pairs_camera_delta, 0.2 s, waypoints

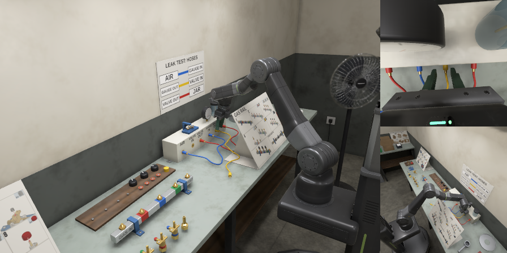R 172 1 1729, -14 86 49, 56 -34 76, 34. Base. Camera 742, -5 -92 -38

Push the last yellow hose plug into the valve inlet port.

position x=+3 y=-1 z=-45 rotation rx=-0.2 ry=-9.9 rz=-4.7 | base forward=+0 left=+0 turn_left=+0.0
